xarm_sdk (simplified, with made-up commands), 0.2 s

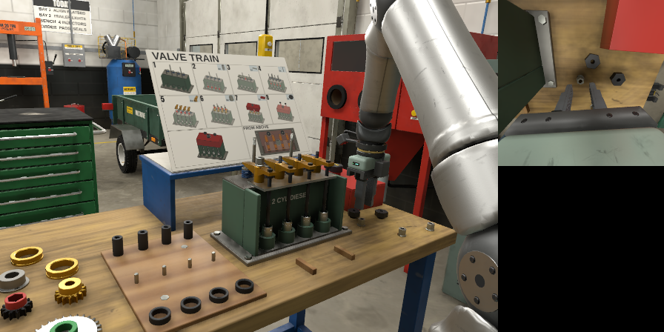R 495 -357 53, 0 0 -100, 12 -99 0, 32. Base. Camera -55 367 366, 80 -54 -26, -55 -83 4
arm.set_servo_cartesian([495.2, -357.4, 53.5, -179.9, -0.1, 6.7])
arm.set_gripper_position(246)
base.move(0.0, 0.0, 0.0)

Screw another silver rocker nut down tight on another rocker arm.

arm.set_servo_cartesian([495.4, -356.6, 49.6, -179.9, -0.1, 6.4])
base.move(0.0, -0.1, 0.0)
